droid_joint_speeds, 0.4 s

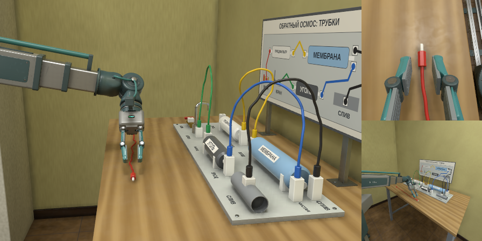R joints 41 78 54 60 -43 -86 -77, 357 -474 896, -51 -46 -73, -66 75 0, 27. Torso joints 688. Base. Camera -339 -1092 1209, 81 54 -22, 55 -83 1

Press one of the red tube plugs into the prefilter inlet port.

[0.04, -0.11, 0.007, 0.007, -0.02, 0.11, 0.05, 0.72, 0.000, 0.000, 0.000, 0.000]
